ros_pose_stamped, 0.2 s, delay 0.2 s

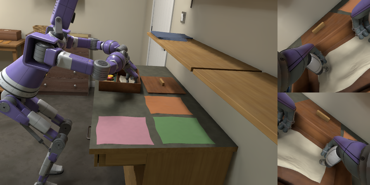R 588 44 24, -14 0 -99, 99 -5 -14, 13, tips 15 33 124, 21 61 126, 4 60 125, -12 61 122. L 595 214 24, -14 1 -99, -99 5 14, 12, tips 15 -33 124, 21 -60 125, 4 -60 125, -13 -61 122. Base. Camera 436 -1433 585, 13 92 -38, 99 -11 9
right_pose: {position: {x: 0.5884, y: 0.0442, z: 0.0236}, orientation: {x: -0.723, y: -0.688, z: 0.048, w: 0.048}}
right_gripper: {position: 0.0127}
right_thumb: {thumb_x: 0.0146, thumb_y: 0.0330, thumb_z: 0.1244}
right_index: {index_x: 0.0208, index_y: 0.0611, index_z: 0.1255}
right_middle: {middle_x: 0.0039, middle_y: 0.0602, middle_z: 0.1250}
right_ring: {ring_x: -0.0124, ring_y: 0.0612, ring_z: 0.1218}
left_pose: {position: {x: 0.5955, y: 0.2140, z: 0.0237}, orientation: {x: 0.687, y: -0.724, z: -0.051, w: 0.047}}
left_gripper: {position: 0.0121}
left_thumb: {thumb_x: 0.0151, thumb_y: -0.0331, thumb_z: 0.1243}
left_index: {index_x: 0.0209, index_y: -0.0604, index_z: 0.1255}
left_middle: {middle_x: 0.0042, middle_y: -0.0601, middle_z: 0.1251}
left_ring: {ring_x: -0.0125, ring_y: -0.0608, ring_z: 0.1216}
base: {forward: 0.0000, left: 0.0000, turn_left: 0.000}

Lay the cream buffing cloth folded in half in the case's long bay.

right_pose: {position: {x: 0.5849, y: 0.0437, z: 0.0436}, orientation: {x: -0.726, y: -0.685, z: 0.043, w: 0.046}}
right_gripper: {position: 0.0133}
right_thumb: {thumb_x: 0.0146, thumb_y: 0.0328, thumb_z: 0.1244}
right_index: {index_x: 0.0208, index_y: 0.0610, index_z: 0.1258}
right_middle: {middle_x: 0.0039, middle_y: 0.0600, middle_z: 0.1253}
right_ring: {ring_x: -0.0124, ring_y: 0.0611, ring_z: 0.1219}
left_pose: {position: {x: 0.5940, y: 0.2140, z: 0.0434}, orientation: {x: 0.687, y: -0.724, z: -0.047, w: 0.044}}
left_gripper: {position: 0.0132}
left_thumb: {thumb_x: 0.0155, thumb_y: -0.0328, thumb_z: 0.1243}
left_index: {index_x: 0.0210, index_y: -0.0616, index_z: 0.1252}
left_middle: {middle_x: 0.0041, middle_y: -0.0609, middle_z: 0.1259}
left_ring: {ring_x: -0.0125, ring_y: -0.0609, ring_z: 0.1216}
